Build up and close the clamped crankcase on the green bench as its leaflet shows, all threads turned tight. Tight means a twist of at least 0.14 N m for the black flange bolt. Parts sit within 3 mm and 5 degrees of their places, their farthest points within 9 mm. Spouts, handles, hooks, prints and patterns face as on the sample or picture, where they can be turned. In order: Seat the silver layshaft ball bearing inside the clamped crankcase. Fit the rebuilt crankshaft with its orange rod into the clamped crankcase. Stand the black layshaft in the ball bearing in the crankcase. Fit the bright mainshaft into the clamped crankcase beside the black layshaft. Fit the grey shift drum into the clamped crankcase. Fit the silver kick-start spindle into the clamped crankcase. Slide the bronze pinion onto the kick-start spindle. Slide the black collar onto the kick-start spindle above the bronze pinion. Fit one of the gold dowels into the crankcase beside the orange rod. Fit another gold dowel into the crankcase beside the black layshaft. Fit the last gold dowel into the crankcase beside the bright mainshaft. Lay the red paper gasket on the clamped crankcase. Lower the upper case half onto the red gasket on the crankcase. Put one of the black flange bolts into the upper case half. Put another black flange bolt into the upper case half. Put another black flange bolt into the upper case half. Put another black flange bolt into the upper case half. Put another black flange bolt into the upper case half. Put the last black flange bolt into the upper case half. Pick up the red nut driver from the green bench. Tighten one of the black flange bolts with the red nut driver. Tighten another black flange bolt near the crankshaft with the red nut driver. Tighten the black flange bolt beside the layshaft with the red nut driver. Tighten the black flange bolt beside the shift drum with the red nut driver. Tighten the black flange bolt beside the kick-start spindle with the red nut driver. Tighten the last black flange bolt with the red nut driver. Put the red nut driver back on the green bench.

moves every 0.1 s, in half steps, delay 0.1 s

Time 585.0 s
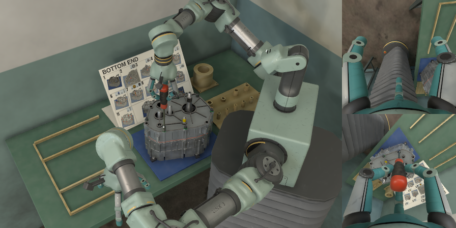C545 R492730509500600500437500577027t500478646i519511646m482511646e537673564 L463745412500600500414500552142t500582646i571459647m429459647e498703354

R504496501499668502500
R504496501500668500500
R504496501500668500500
R504496501500668500500
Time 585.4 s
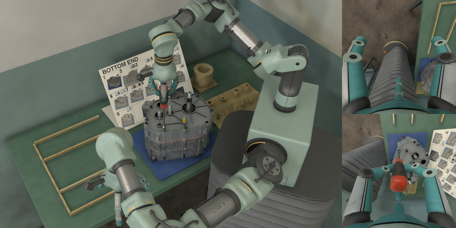C545 R492730509500600500521500598027t500479646i519511646m482511646e536673564 L463745413500600500414500552142t500582646i571459647m429459647e498703354

R504496501499666502500
R504496501499666502500
R504496501499668502500
R504496501500668500500
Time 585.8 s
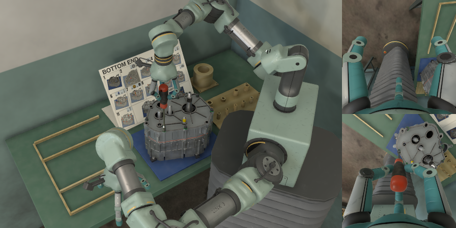C545 R492730509500600500589500545027t500479646i519511646m482511646e536674564 L463745412500600500414500552142t500582646i571459647m429459647e498703354

R504496501500668500500
R502496501500668500500
R502496501499668502500
R504496501499668502500
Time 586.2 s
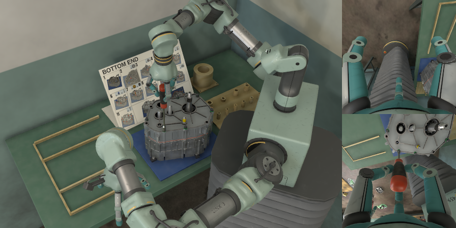C545 R492730509500600500591500458027t500479646i519511646m482511646e536675564 L463746412500600500414500552142t500582646i571459647m429459647e498703354

R504496501500668500500
R504496501500668500500
R504496501500668500500e489518502
R504496501500666500500
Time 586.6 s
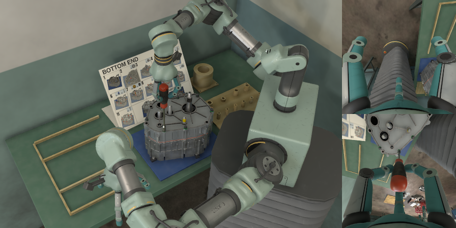C545 R492730509500600500524500403027t500479646i519511646m482511646e535677565 L463745413500600500414500552142t500582646i571459647m429459647e498703354

R504498501499666502500
R504496501499666502500
R504498501499660502500t500507497i490495496m508494496
R504496501498618499500t500502499i496498499m503498499
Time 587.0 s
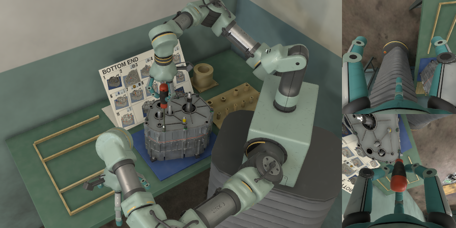C545 R492730509500600500440500420027t500479646i519511646m482511646e533679565 L463745413500600500414500552142t500582646i571459647m429459647e498703354

R504498501500570500500t500499500i501500500m499500500
Rt500498500i502501500m498501500
R504498501500510500500t500498500i502501500m498501500
hold
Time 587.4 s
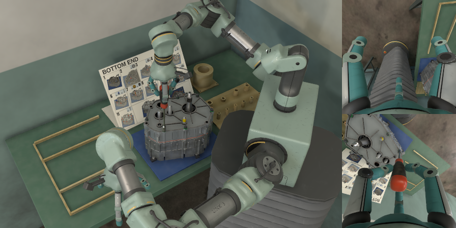C545 R492730509500600500419500442032t500476646i522512646m480512646e533680566 L463746412500600500414500552142t500582646i571459647m429459647e498703354

R502498501500492500500m498501500
R502498501500450500500t500499500i501501500m498501500
R504498501500402500500t500498500m498501500
R504498501500362500500
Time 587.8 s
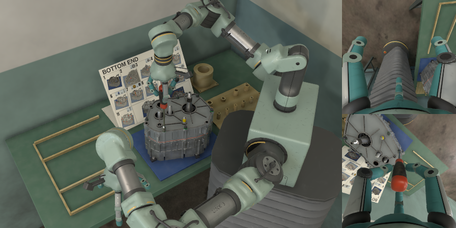C545 R492730509500600500432500427035t500475646i523513646m478513646e533680565 L463746412500600500414500552142t500582646i571459647m429459647e498703354

R504498501500344500500t500499501
R504498501500336500500t500499501
R504498501500334500500m499500500
R504498501500332500500
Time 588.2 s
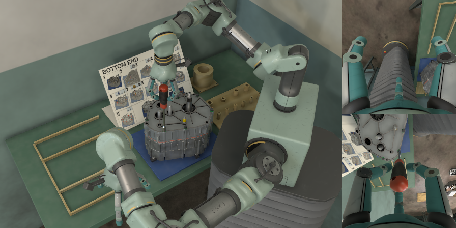C545 R492730509500600500510500400037t500473647i523513646m477513646e534678565 L463745412500600500414500552142t500582646i571459647m429459647e498703354

R504498501500332500500
R504496501500332500500
R504498501500334500500
R504498501500334500500
